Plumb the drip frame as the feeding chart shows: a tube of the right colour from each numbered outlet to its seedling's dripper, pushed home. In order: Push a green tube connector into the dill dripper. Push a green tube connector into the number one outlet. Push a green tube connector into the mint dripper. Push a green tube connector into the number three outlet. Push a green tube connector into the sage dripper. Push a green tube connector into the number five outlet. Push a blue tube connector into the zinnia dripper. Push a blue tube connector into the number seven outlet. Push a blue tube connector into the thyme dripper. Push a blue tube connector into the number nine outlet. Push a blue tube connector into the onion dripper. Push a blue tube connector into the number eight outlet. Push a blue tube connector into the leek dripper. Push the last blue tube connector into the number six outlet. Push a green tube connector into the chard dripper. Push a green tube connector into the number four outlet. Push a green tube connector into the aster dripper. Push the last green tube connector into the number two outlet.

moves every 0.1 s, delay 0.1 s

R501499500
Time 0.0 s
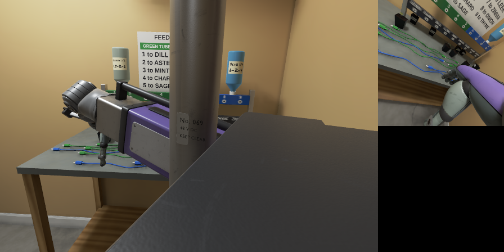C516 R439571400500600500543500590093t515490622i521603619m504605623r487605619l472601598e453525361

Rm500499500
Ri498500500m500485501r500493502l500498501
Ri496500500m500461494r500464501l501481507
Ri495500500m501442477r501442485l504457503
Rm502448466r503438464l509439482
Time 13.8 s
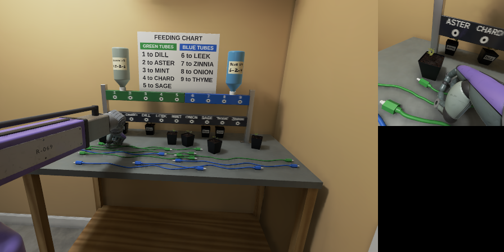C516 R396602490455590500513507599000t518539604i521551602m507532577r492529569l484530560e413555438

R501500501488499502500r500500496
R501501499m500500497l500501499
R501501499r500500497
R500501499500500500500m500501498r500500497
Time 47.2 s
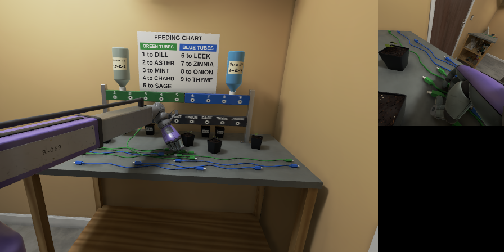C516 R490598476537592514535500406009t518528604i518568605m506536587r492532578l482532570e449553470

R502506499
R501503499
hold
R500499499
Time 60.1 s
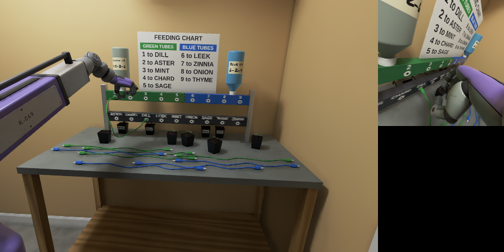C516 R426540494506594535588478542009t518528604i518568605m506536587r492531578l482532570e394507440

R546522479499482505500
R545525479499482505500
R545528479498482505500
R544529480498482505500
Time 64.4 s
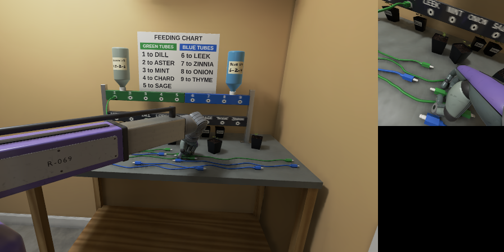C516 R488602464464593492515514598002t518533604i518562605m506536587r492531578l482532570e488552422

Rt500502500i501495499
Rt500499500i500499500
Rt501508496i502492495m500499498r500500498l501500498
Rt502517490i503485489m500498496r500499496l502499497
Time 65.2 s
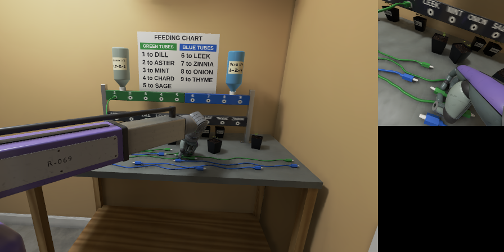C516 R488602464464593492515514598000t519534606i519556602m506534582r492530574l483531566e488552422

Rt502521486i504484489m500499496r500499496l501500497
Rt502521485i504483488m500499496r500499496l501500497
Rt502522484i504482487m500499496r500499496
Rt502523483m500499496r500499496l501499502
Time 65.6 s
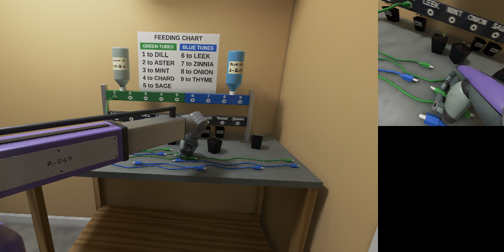C516 R488601464464593492515514598000t519534606i519556603m507533578r492529570l483530562e488551422

hold
hold
Ri504482486
hold
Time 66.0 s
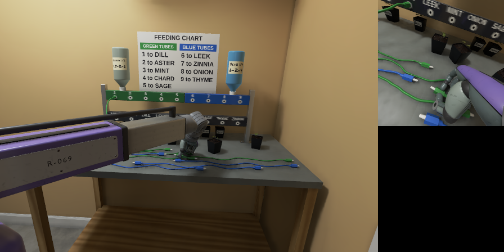C516 R488601464464593492515514598000t519535606i519556603m507532574r492528569l483529562e488551422

hold
hold
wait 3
R500493501
R501483504501502500500
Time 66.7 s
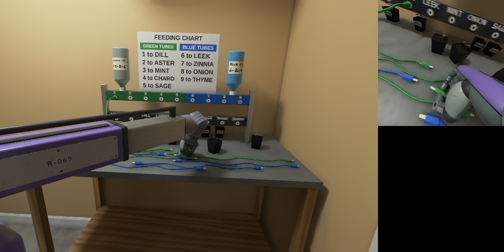C516 R488601464464593492515514598000t519535606i519556603m507532574r492528569l483529562e488551422

R502472510502505499500
R503465516503508499500
R504461524504510498500
R504460529505512498500
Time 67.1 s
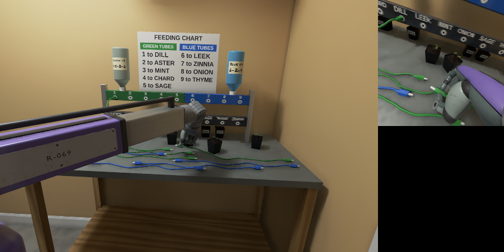C516 R489589469465594498524511596000t519535607i519556603m507532574r492528569l483529562e487543424

R503459531506514497500
R502458530507514496500
R499457529507515495500
R496455526507515494500
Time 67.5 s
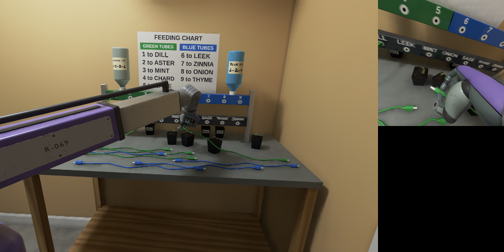C516 R491572483470595512543502590000t519535607i519556603m507532574r492528569l483529562e482530431

R493452522507515493500
R491453517507516492500
R489455513506516492500
R488459510506515492500
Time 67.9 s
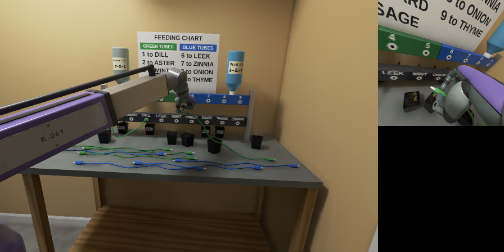C516 R487550494486595528564487576000t519535607i519556603m507532574r492528569l483529562e466513436

R489466507505515491500
R489474505504516491500
R490485503504516492500
R491494502503516492500
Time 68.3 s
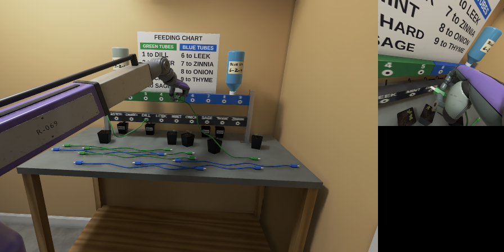C516 R484539496502594535576476561000t519535607i519556603m507532574r492528569l483529562e455507438

R493503502502516492500
R495512502502517492500
R497521501502517492500
R497528502501517492500
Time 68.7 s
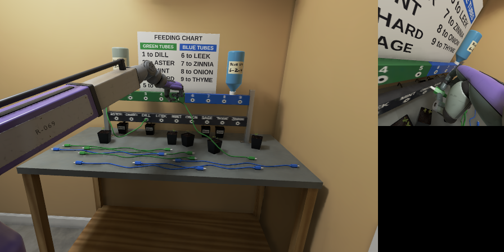C516 R482542498521591536585464540000t519535607i520556603m507532574r492528569l483529562e442512442

R498534503500517492500
R499539505500517493500
R500544509499517494500
R500547514499516494500
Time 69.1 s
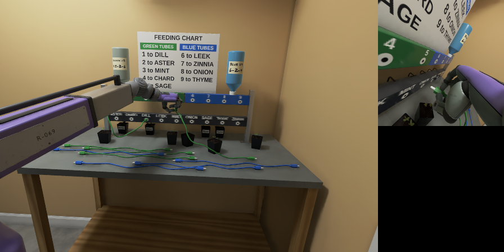C516 R482559500540587529587454516000t519535607i520556603m507532574r492528569l483529562e431532454

R500540518499513496500
R501530518499510498500
R500519515500506499500
R500511511
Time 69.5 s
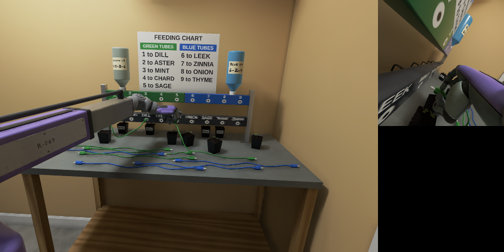C516 R482572507548585522587450503000t519535607i520556603m507532574r492528569l483529562e428543466

R500504504500501500500
hold
hold
hold
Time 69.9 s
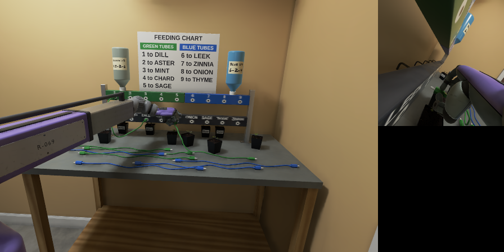C516 R482574509549585521587450502000t519535607i520556603m507532574r492528569l483529562e427546470

hold
hold
R501498498
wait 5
R500499496
R500499492
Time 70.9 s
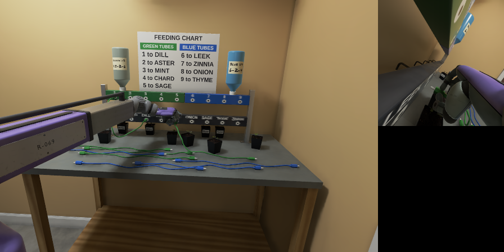C516 R482574509549585521587450502000t519535607i520556603m507532574r492528569l483529562e428546470

R500499487
R500498485
R500498489
hold
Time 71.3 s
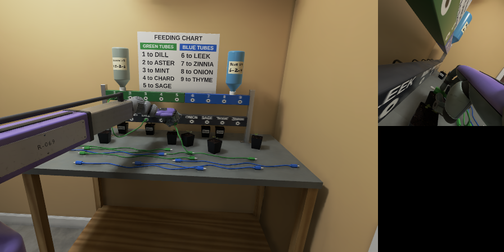C516 R482574505549585521587450502000t519535607i520556603m507532574r492528569l483529562e427546466

R500499499
hold
hold
hold
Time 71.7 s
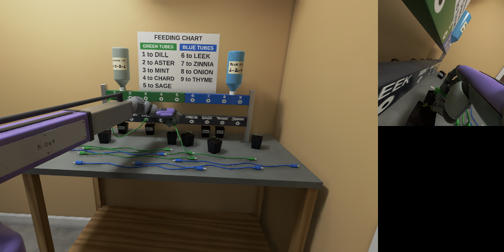C516 R482574504549585521587450502000t519535607i520556603m507532574r492528569l483529562e427546465

hold
R497496490500497501500
R493493480500494502500
R491493474501490503500
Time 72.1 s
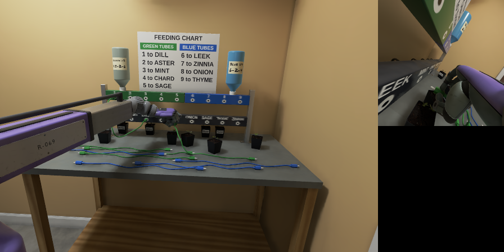C516 R481574503548585522587450503000t519535607i520556603m507532574r492528569l483529562e427546463

R491496474501487505500
R491499475501485506500
R492500475501483506500
R492501478501482506500
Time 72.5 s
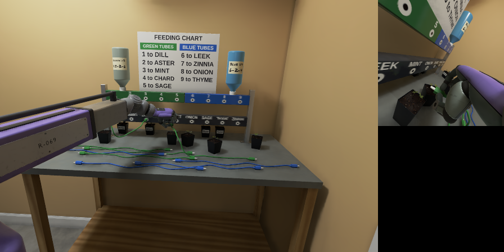C516 R477573492536588531588457521000t519535607i520556603m507532574r492528569l483529562e428542440

R492503479501482506500
R492504481501482506500
R493505482500482507500
R493506482500482507500
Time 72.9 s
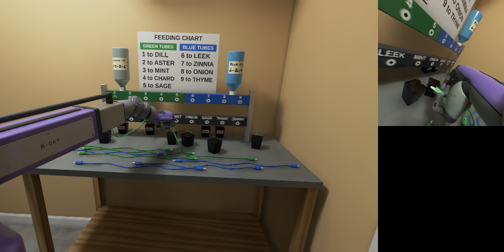C516 R473574484521590539583463541000t518535607i520556603m507532574r492528569l483529562e432542427

R493506482499482507500
R492507481499482507500
R492507481499482507500
R492508481498482507500
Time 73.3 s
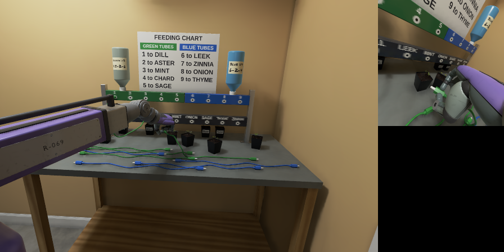C516 R469577477502591541573471562000t518535607i520556603m507532574r492528569l483529562e439542415

R491508482497482506500
R491509482497482506500
R491509482497482507500
R492509482497481507500
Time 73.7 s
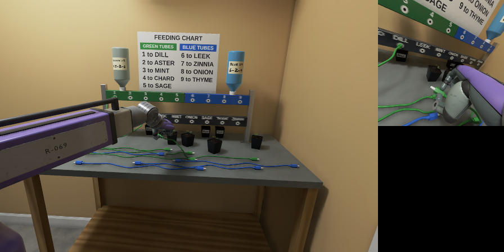C516 R465581469485592536557478579000t518535607i520556603m507532574r492528569l483529562e446543407

R492509483496481506500
R492510484496481505500
R492511484496481505500
R492512484495482506500
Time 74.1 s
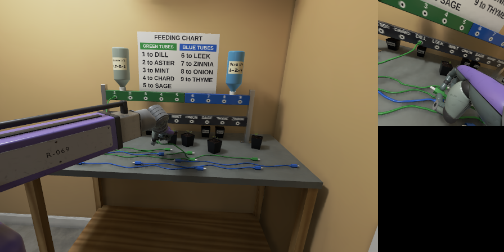C516 R461585462470592525535486593000t518535607i520556603m507532574r492528569l483529562e454545403

R492514484494482505500
R492518484494481504500
R493521485495482504500
R494523488495486504500
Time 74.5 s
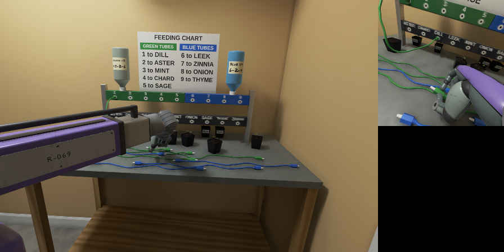C516 R457591454460591509510494599000t518535607i520556603m507532574r492528569l483529562e462548403

R495522491496490503500
R497518494497494501500
R499512496
R500506498499499500500
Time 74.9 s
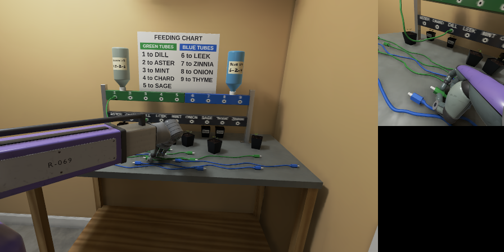C516 R455600450456590498495499600000t518535607i520556603m507532574r492528569l483529562e465555405

R500502499
hold
hold
hold
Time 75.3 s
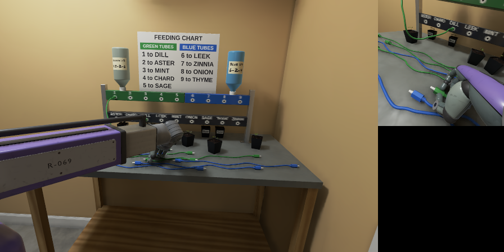C516 R455601450456590497494500600000t518535607i520556603m507532574r492528569l483529562e465556405

Rt499500498i499505502m500502507r499501505l500502506
Rt499497497i498510503
Rt498492496i497515503l500502505
Rt498491498i497514502m500501503r500501503l500501503
Rt499492499i499504500m500501503r500501503
